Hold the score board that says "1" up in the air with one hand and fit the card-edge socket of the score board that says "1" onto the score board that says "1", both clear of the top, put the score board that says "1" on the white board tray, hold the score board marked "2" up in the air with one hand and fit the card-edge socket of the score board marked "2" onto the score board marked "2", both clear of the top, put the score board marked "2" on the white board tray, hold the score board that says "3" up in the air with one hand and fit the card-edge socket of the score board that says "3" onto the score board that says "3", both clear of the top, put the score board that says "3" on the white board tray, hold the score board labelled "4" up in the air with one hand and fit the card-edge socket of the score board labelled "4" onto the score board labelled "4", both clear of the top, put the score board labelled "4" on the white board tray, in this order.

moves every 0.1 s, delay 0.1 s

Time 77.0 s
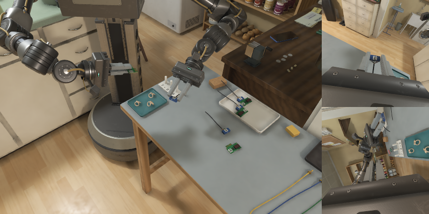C547 R468641427588525539477597490006e364622448 L504661412445538425418496558029e574642517

L473480531497521501500
L471478530497521501500
L468477528497521501500
L467477522497520501500
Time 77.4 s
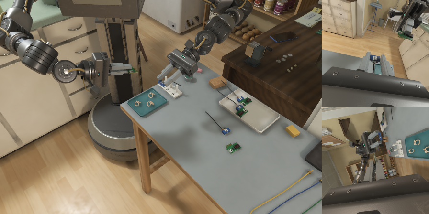C547 R468641427588525539477597490006e364622448 L493653425426535442438498578029e578634517

L467479515497518500500
L471483506498513500500
L476489499499509501500
L484493497499505501500
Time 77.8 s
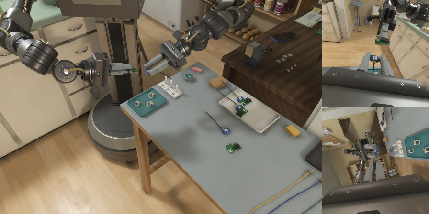C547 R468641427588525539477597490006e364622448 L480645430414533460458501591029e577633507

L492497498
hold
hold
hold
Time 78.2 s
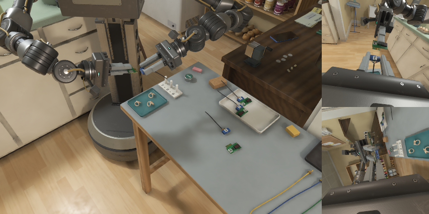C547 R468641427588525539477597490006e364622448 L478644429414532461459501591029e576634504

hold
L498498499
L495495498500499500500
L494494497
L494494497500499500500
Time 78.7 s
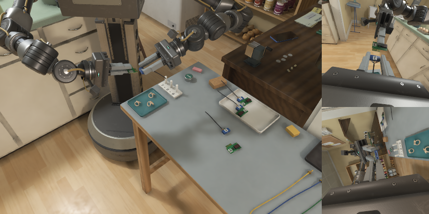C547 R468641427588525539477597490006e364622448 L477643429414532460459501591029e576635504

L494496498
L494497498
L494498497
L494498497
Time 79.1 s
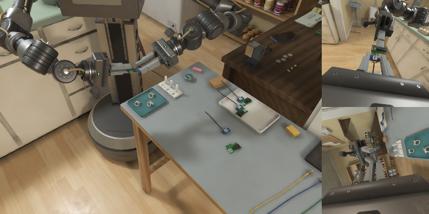C547 R468641427588525539477597490006e364622448 L475642428414532460458501591029e574636501

L494498497
L493497497
L491497496
L491497496
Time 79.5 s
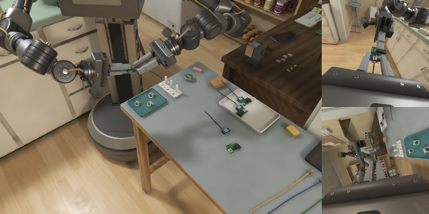C547 R467641427589525539477597490006e364622448 L472641426414533460458501591029e573637497

hold
L496498499
L499499501
L502500502
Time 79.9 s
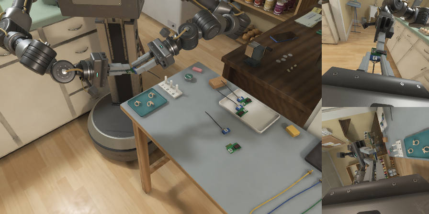C547 R467641426588525539477597490006e363622448 L472641426414533460458501591029e572637496

L503501502
L503501502
hold
hold
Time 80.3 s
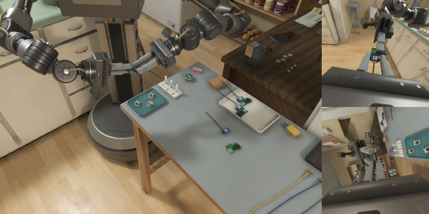C547 R468641427588525539477597490006e364622448 L473641427414532460458501591029e573637498

hold
R499499500500500500526
hold
hold
hold
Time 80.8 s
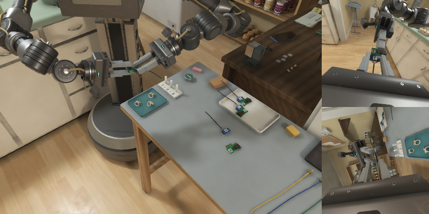C547 R468641427588525539477597490032e364622448 L473641427414532460458501591029e573637498

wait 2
L505501502
L513504506500499500500
R500500500 L524507506501496500500
L532509500503490500500
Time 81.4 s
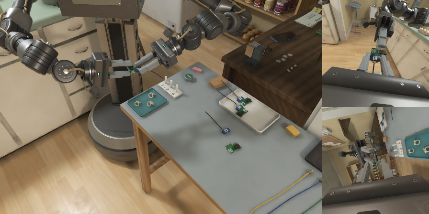C547 R468641427588525539477597490032e364622448 L475642427414532460458501591029e575635501

L538511489505485499500
L540512480506482498500
L543513475506481498500
L543512473506480498500
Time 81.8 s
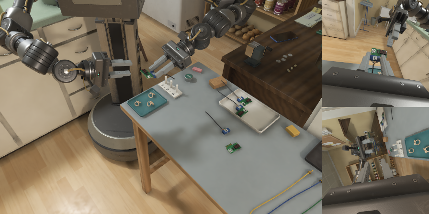C547 R468641427588525539477597490032e364622448 L489646424423536447442496582029e580629511

L544512472506479499500
L543511473506480499500
L543512473507480498500
L544511473507480498500
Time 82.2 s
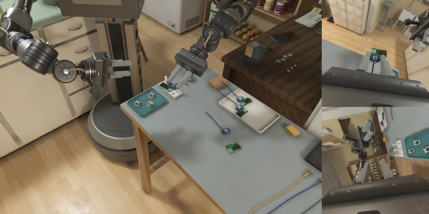C547 R468641427588525539477597490032e364622448 L507651413440542432422491563029e581626514

L544511474507479498500
L545511475506479498500
L546511477506480498500
L547510479506480498500
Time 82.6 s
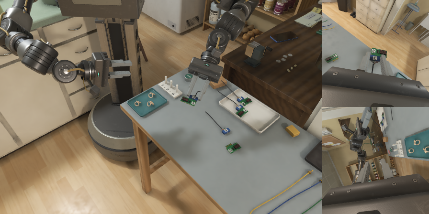C547 R468641427588525539477597490032e364622448 L524655402462550422408488538029e581625511

L548509481507480498500
L548510484507480498500
L549510488507480498500
L549510492506480498500e497503491
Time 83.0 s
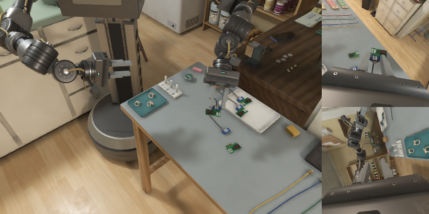C547 R468641427588525539477597490032e364622448 L546660394488559420401489507029e581624506

L550509497506480498500
L550509504506480498500
L549509514507480498500
L546509523507480498500
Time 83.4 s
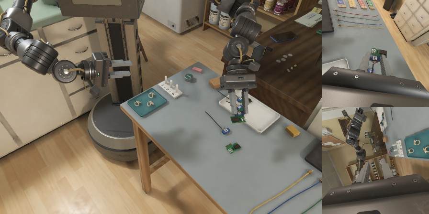C547 R468641427588525539477597490032e364622448 L564663392508565424402491482029e580624504

L539511532507480498500
L533512538507480498500
L524514539506481498500
L516517534505483499500
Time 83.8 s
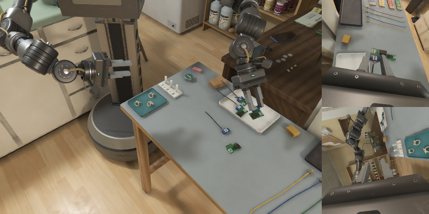C547 R468641427588525539477597490032e364622448 L580668404529571435411496455029e583617508

L508520526504487499500
L504519515504491499500
L501515507503495500500
hold
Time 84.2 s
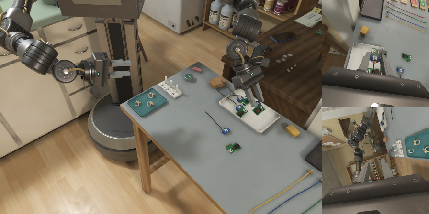C547 R468641427588525539477597490032e364622448 L585675414541573446421500439029e583616509

L500502501500499500500
hold
hold
hold
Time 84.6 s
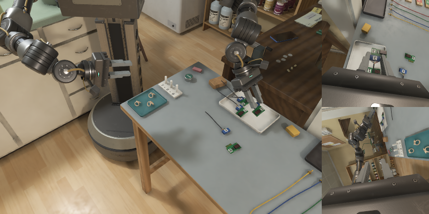C547 R468641427588525539477597490032e364622448 L585677415543574448422501437029e583619508

L500503499497500497500
L500507498494501495500e501503511
L502515497493501494500
L504522495493500495500
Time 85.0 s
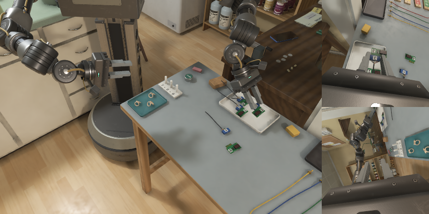C547 R468641427588525539477597490032e364622448 L585678414545571445422501438029e583619510

L506526493494500496500
L507524491495500496500
L506518492
L505513494498500498500
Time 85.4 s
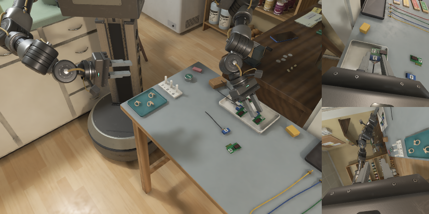C547 R468641427588525539477597490032e364622448 L588688411549563440422501437029e581627513

L503507496
L501504498499501499500
hold
L500501500
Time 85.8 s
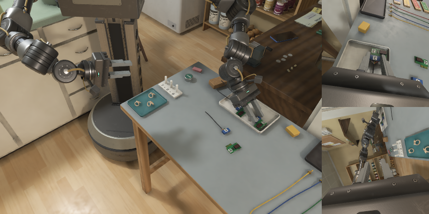C547 R468641427588525539477597490032e364622448 L589691410550562439422501438029e580629513

hold
hold
hold
L500499501500499500514
hold
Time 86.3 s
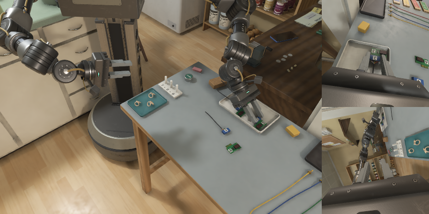C547 R468641427588525539477597490032e364622448 L589692410550561439422501438029e580629513

hold
L499500500
hold
hold
L500495500
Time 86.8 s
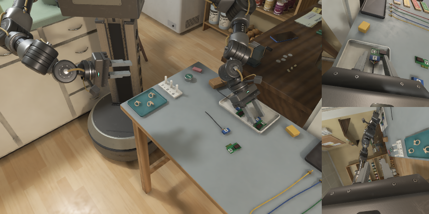C547 R468641427588525539477597490032e364622448 L589692410550561439422501437043e580629513

L500486500
L498475498499501500500
L495467494499502500500
L488465486499503499500
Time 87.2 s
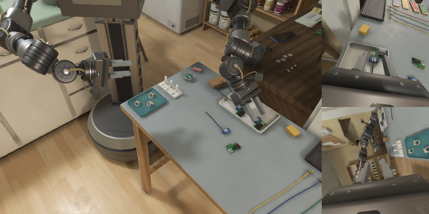C547 R468641427588525539477597490032e364622448 L588685409549561438421501438043e582624512

L479469475499504499500
L471481467498504499500
L467495462498504499500
L466509462498504499500
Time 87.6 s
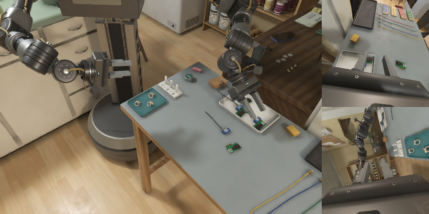C547 R468641427588525539477597490032e364622448 L581675401547559435419501442043e579629507

L467517463498504499500
L469520467498504499500
L473519471498504499500
L479514477498503499500
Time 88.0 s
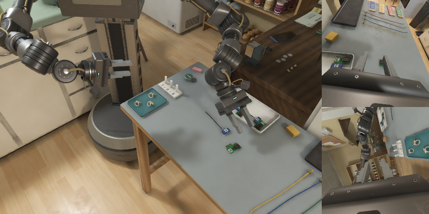C547 R468641427588525539477597490032e364622448 L568680386545557431416501446043e570640496

L485509483498502499500
L490505489
L495502496499501500500
hold
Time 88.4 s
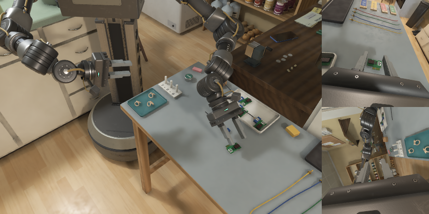C547 R468641427588525539477597490032e364622448 L561684379543555429414500448043e565644489

hold
hold
L500502500500500500519
L500504499
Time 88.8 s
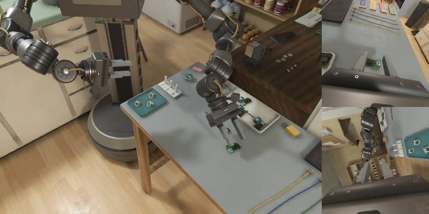C547 R468641427588525539477597490032e364622448 L561685379543555428414500449043e565644490

L499508499
L499510500
L499513500
L500514500
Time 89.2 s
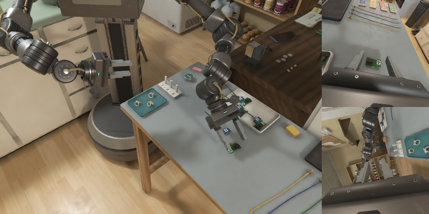C547 R468641427588525539477597490032e364622448 L560688378543555428414500449062e564644489

L500512500
L500509500
L500506500
L500505500
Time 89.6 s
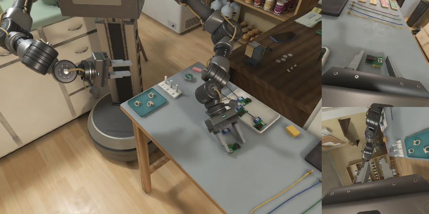C547 R468641427588525539477597490032e364622448 L561692378543555428414500449062e563646489

hold
hold
hold
L499501500500500500460
L499501500501500500460
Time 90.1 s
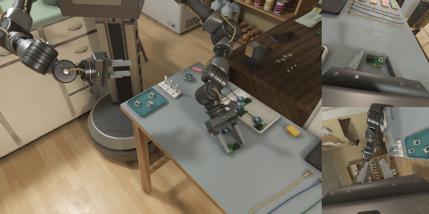C547 R468641427588525539477597490032e364622448 L561693378543555428414500449062e563646489

L500500500501500500460
hold
L501500501500500500460
L500500501500500500490
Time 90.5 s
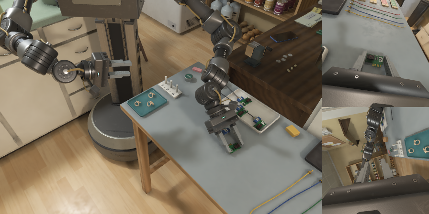C547 R468641427588525539477597490032e364622448 L560693378542555428414500449049e563646489

L500500500500500500490
L500500500500500500490
L500499500
L499490499500501500500
L499479498500503500500e504496502
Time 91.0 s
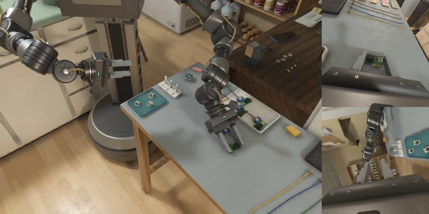C547 R468641427588525539477597490032e364622448 L560693378542555428414500449049e564646489

L497467492499506500500
L493461486498509501500
L487455479498513501500
L481452476498515501500
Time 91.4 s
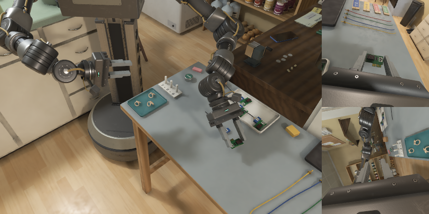C547 R468641427588525539477597490032e364622448 L559680374535554424410499457049e565643489

L475451480497516501500
L468453487497517501500
L461456498497518501500
L458461508497519501500
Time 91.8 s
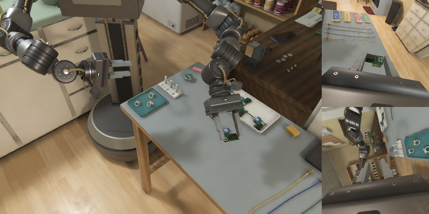C547 R468641427588525539477597490032e364622448 L548661367516551416402497479049e566637484

L455468519497519501500
L454474527497520502500
L455481533497520502500
L457486535497520501500
